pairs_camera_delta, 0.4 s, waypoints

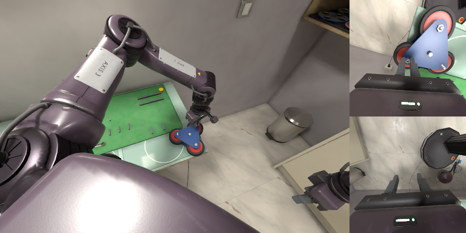R 410 248 438, 0 58 81, -91 34 -25, 50. L 110 42 727, 0 58 81, -84 44 -32, 12. Base. Head 30 54. Camera 1475, 0 -59 -81

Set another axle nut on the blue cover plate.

R: position x=+0 y=+0 z=+1 | L: position x=+1 y=+2 z=+2 rotation rx=-0.2 ry=+1.4 rz=+2.2 grip=+11 | base forward=+0 left=+0 turn_left=+0.0 | head pan=-0.1 tilt=-0.1
